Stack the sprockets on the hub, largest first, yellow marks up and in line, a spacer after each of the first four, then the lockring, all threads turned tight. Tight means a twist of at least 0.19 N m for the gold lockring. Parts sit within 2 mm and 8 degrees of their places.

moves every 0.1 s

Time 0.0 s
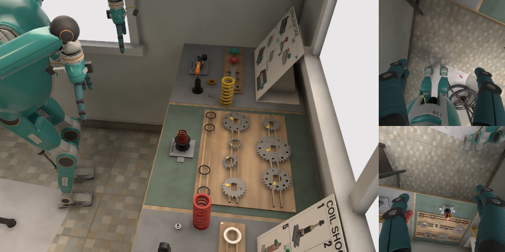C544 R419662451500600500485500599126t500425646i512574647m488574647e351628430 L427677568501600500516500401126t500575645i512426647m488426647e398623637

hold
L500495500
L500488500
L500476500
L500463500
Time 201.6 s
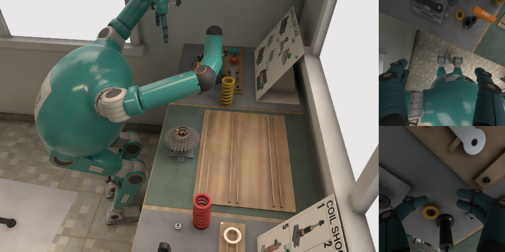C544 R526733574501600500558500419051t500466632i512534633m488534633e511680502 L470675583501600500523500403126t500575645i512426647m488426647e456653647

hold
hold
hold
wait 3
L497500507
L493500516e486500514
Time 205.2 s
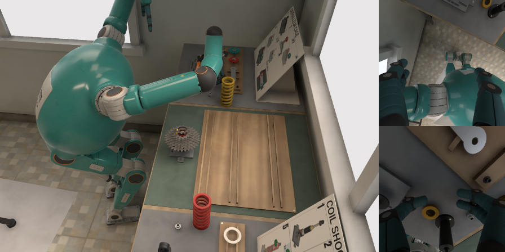C544 R526733574501600500558500419051t500466632i512534633m488534633e512680502 L451675607501600500523500403126t500575645i512426647m488426647e429654667

hold
hold
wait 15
R498500500498497501500t500501499i500499500m500499500 L503500495
R495500500495492503500t500503498i500497499m500497499 L507500488e514497493
R490499500490485506500t500501498i500498498m500498498 L514500478e528495485
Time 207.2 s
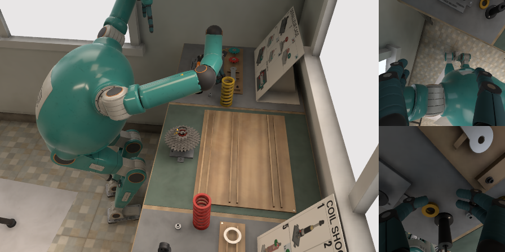C544 R524733574498600495565498424047t500468631i512532632m488532632e511680504 L453675603501600500523500403126t500575645i512426647m488426647e431653666

R486499500486479508500t500502500i500498500m500498500 L519501469e537495478
R482499499486476510500t500505499i500496499m500496499e491496530 L521501465e536493474
R480500498487476511500t500507498i500495499m500495499e489489526 L520500467e529491474
R480501498491480510500t500506497i500494497m500494497e490487518 L515499474
R482504498495485508500t500495500i500503499m500503499e494492511 L509500484
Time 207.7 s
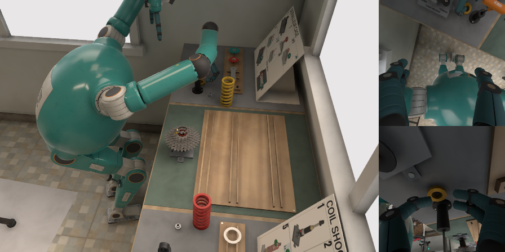C544 R514733573487595471590499457035t500474628i512526630m488526630e507677517 L463675587500600501523500403126t500575645i512426647m488426647e448649653

R489508499497491504500i500505500e496495504 L504501493
R496509500e498498503
R499507500e500501501 L500500500
R500505500e500500500
hold
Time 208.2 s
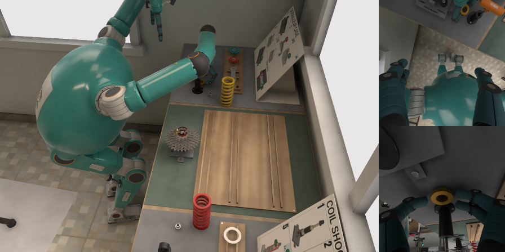C544 R512737573487594468592500462047t500467629i512531630m488531630e506676519 L464675586501600500523500403126t500575645i512426647m488426647e449649652

hold
hold
R500502500t500504500i500495500m500495500
R500504500
Rt500504500
Rt500505500i500495500m500496500
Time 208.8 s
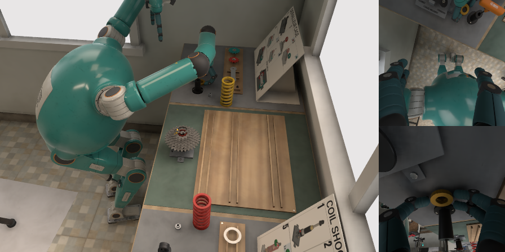C544 R512738573487594468592500462040t500471629i512528630m488527630e506676519 L464675586501600500523500403126t500575645i512426647m488426647e449649652

Ri500496501m500496501
R501501501t500504500i500496501m500496501
R505500503t500498500i500501501m500495500
R509501506t500500499i500499500m500499499
R512501507t500503498i500498499m500499499
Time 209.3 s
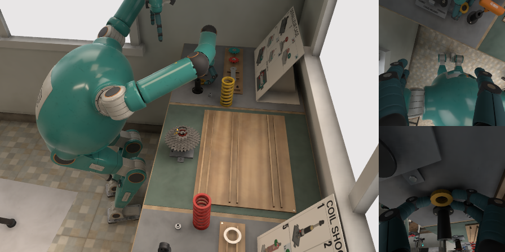C544 R514738574487594468592500462035t500472630i512525630m488523631e505677520 L464675586501600500523500403126t500575645i512426647m488426647e449649652

R513501508t500506498i500497499m500498499
R514500509
R513500509t500505498i500496499m500496498
R512500508t500503499i500497499m500497499
R511500506
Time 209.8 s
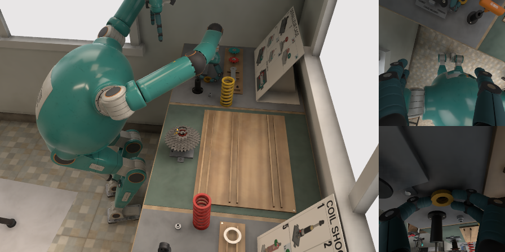C544 R521738578487594468592500462032t500474629i512524630m488523630e503680527 L464675586501600500523500403126t500575645i512426647m488426647e449649652

R508500504
R504500503
R502500502
hold
hold
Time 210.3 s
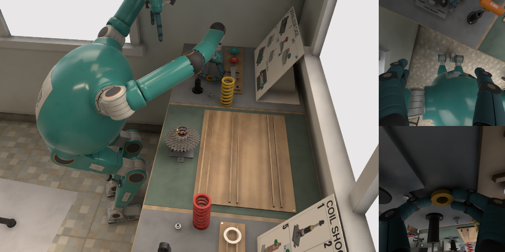C544 R523738580487594468592500462033t500474629i512524630m488523630e501681530 L464675586501600500523500403126t500575645i512426647m488426647e449649652

Rt500502500m500498500
Rt500501500i500499500m500499500
Rt500499500i500501500m500501500
Rt500498500i500502500m500503500
Rt500497500i500504500m500504500
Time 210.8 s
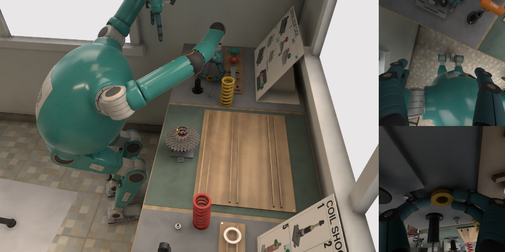C544 R523738580487594468592500462036t500472629i512526630m488525630e501681530 L464675586501600500523500403126t500575645i512426647m488426647e449649652

Rt500495500i500505500m500505500
Rm500506500
Ri500503500
hold
hold
hold
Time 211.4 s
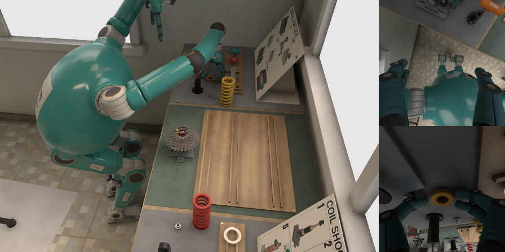C544 R523738580487594468592500462046t500468629i512531630m488531630e501681530 L464675586501600500523500403126t500575645i512426647m488426647e449649652

R500500500503500499500
R500500500506500498500
R500500499511500496500
R500500499515500494500
R500500499516500494500
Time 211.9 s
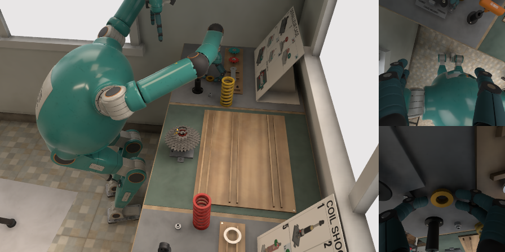C544 R523738580492598480592500462046t500467629i512531630m488531630e506677519 L464675586501600500523500403126t500575645i512426647m488426647e449649652

R499500500514500495500
R499500500510500496500
R500500500506500498500
R500500500503500499500
R500500500502500499500
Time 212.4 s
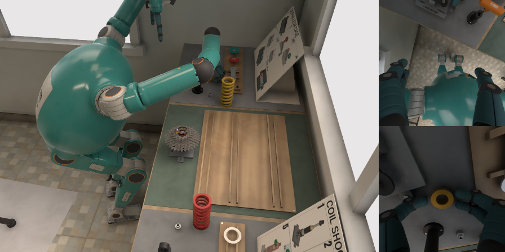C544 R523738580500600499592500462046t500467629i512531630m488531630e509676508 L464675586501600500523500403126t500575645i512426647m488426647e449649652

hold
hold
hold
R500499501t500504500i500495500m500495500
hold
R501499500t500505500i500495500m500495500
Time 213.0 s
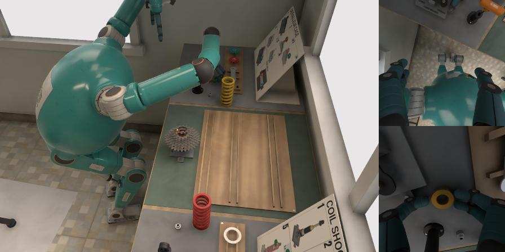C544 R523737581500600500592500462041t500470629i512528630m488528630e509675508 L464675586501600500523500403126t500575645i512426647m488426647e449649652

Rt500505500i500495500m500495500
Ri500495500m500495500
R500499500t500498500i500500501m500495500
R500492500t500500499i500499499m500499499
R500482500t500506497i500495498m500496498
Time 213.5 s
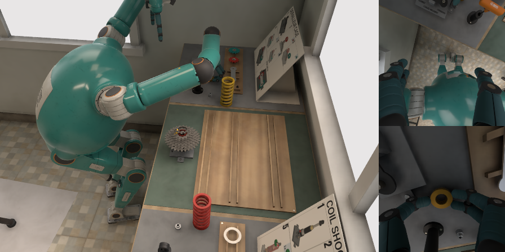C544 R524736580500600500592500462035t500472629i512524631m488523630e509675508 L464675586501600500523500403126t500575645i512426647m488426647e449649652

R500472500t500510496i500492497m500494497
R500466500t500509497i500492498m500493498
R500462500t500500503i500499502m500499502
R500461500t500500503i500498502m500498502e491480504
R500465501t500501503i500497502m500497502
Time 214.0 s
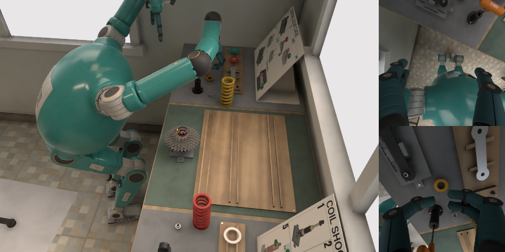C544 R524718580500600500592500462021t500480629i512518630m488518630e506667509 L464675586501600500523500403126t500575645i512426647m488426647e449649652

R500480501t500504501i500496501m500496501
R500494500t500505500i500495500m500495500
Rt500505500i500495500m500495500
Rt500504500i500495500m500495500
Rt500504500i500495500m500495500
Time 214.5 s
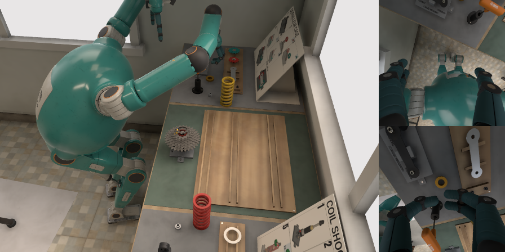C544 R524712580500600500592500462008t500486630i512511631m488511631e504664509 L464675586501600500523500403126t500575645i512426647m488426647e449649652

Rt500504500i500495500m500495500
Rt500504500i500495500m500495500
Rt500502500i500499500m500499500
R500503500t500491500i500512500m500512500
R500509500t500482501i500520500m500520500
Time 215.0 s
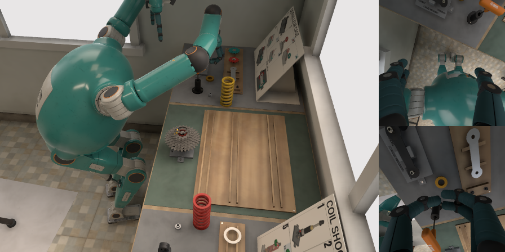C544 R524713580500600500592500462000t500490630i512507631m488507631e504664509 L464675586501600500523500403126t500575645i512426647m488426647e449649652

R500513500t500479501i500520500m500520500
R500515500i500515500m500515500
R500516500m500509500
R500516500
R500516500
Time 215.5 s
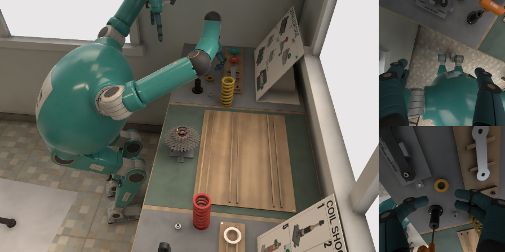C544 R523720580500600500592500462045t500468631i512530631m488530631e506668509 L464675586501600500523500403126t500575645i512426647m488426647e449649652

R499516500t500500499
R499516500
R500516500
R500516500
R500515500
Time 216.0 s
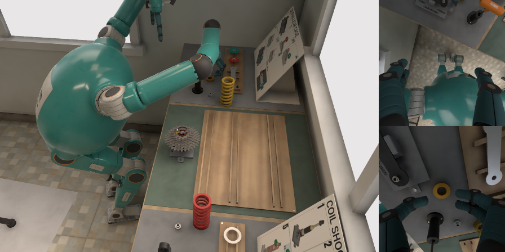C544 R523730581500600500592500462046t500467630i512531631m488531631e508672508 L464675586501600500523500403126t500575645i512426647m488426647e449649652

R500514500
R500512500
R500511500
R499510500
R499508500
